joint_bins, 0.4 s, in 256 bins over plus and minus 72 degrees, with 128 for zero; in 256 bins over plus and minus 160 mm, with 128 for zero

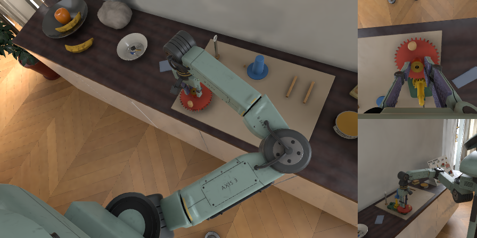R joints 41 94 -80 114 -82 98 -101, 651 126 85, 0 0 -100, 8 100 0, 32. Torso joints 588. Base. Camera 368 -155 816, 20 35 -92, 48 -85 -21

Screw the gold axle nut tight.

127 126 129 128 127 130 55 69 127 128 128 128
